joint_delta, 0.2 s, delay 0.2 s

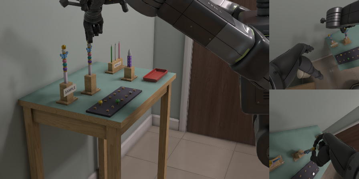R joints 120 12 -118 55 -95 94 -77, 664 -196 199, 1 0 -100, 41 -91 0, 5, tips 15 33 106, 20 60 109, 7 45 62, -10 43 56, -22 42 51. L joints 131 24 -82 90 87 -96 66, 501 55 377, 0 0 -100, -100 0 0, 96, tips 15 12 123, 21 -106 124, 4 -106 125, -13 -107 122, -28 -104 102. Torso joints 205. Camera 156 1012 507, 24 -90 -36, -96 -26 1

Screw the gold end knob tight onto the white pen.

R500500500500500501500510t501494500i498508499m500499505r500498504l501498503
